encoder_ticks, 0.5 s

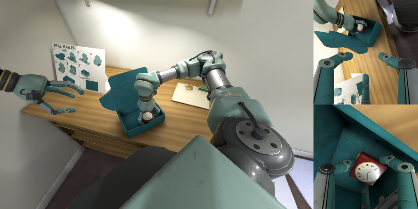R joints 85 54 -101 119 -128 93 48, 426 -251 39, 0 0 -100, -99 15 0, 71, tips 0 -36 146, 40 21 147, -43 23 147. L joints 74 19 -46 84 -124 117 154, 541 9 255, -10 -64 -77, -69 60 -41, 71, tips 0 43 146, 38 -22 146, -38 -22 147. Torso joints 362. Base. Head -40 48. Camera 96 -43 576, 51 -43 -75, -64 -77 1
3015,2660,897,3401,590,3101,2589,71,0,-36,146,40,21,147,-43,23,147,2892,2269,1529,3007,634,3379,3797,71,0,43,146,38,-22,146,-38,-22,147,362,0,0,2048,1598,2595

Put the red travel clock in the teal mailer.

3111,2708,917,3442,641,3184,2534,98,0,-54,147,48,27,147,-52,29,147,2892,2268,1529,3007,634,3379,3798,71,0,43,147,37,-21,146,-38,-22,147,363,0,0,2048,1598,2595
